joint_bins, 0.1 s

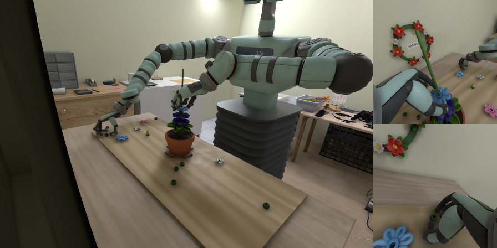R joints 84 43 -115 60 -141 17 -57, 690 -233 830, 23 45 -87, 89 -46 0, 16, tips 14 20 90, 14 59 91, 6 37 62. L joints 75 55 -67 113 71 -59 101, 509 34 1003, -8 -50 -87, -99 14 0, 27, tips 13 -11 104, 13 -63 105, 5 -37 54. Torso joints 261. Camera 901 557 1207, -58 -72 -37, -79 61 5

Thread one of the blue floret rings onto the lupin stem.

128 128 128 128 128 128 128 27 127 122 128 127 135 128 128 128 128 128 128 128 128 127 128 128 87 128 130 128 128 127 128 128 128 128 128
